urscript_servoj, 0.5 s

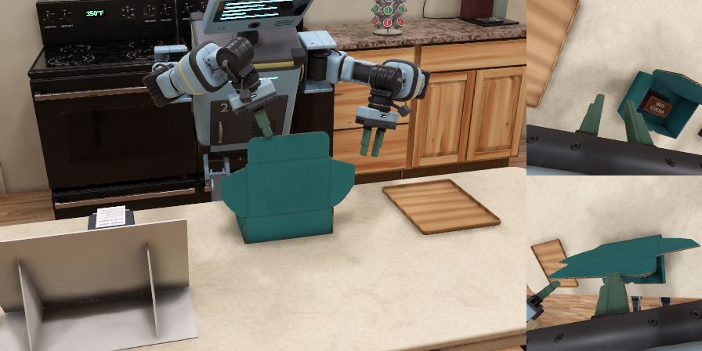R joints 128 10 -66 52 94 -100 46, 638 -48 1060, 1 35 -94, -1 -94 -35, 0. L joints 109 53 -65 101 88 -89 62, 556 261 940, 18 -25 -95, 25 -92 29, 30. Torso joints 353. Base. Camera 2013 -328 1559, -90 17 -40, 20 98 -3
servoj([2.2275, 0.1756, -1.1487, 0.9071, 1.6417, -1.7383, 0.8021]) # right
rq_move(255) # right
servoj([1.9007, 0.9328, -1.1258, 1.7711, 1.5434, -1.5563, 1.0862]) # left
rq_move(186) # left
set_torso([0.353])
set_base([0.000, 0.000, 0.0000])

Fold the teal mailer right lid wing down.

servoj([2.1616, 0.2840, -1.1232, 1.2039, 1.6556, -1.7307, 0.9776]) # right
servoj([1.8727, 0.9195, -1.0834, 1.7185, 1.5744, -1.4930, 0.7068]) # left
set_base([0.000, 0.000, -0.0002])
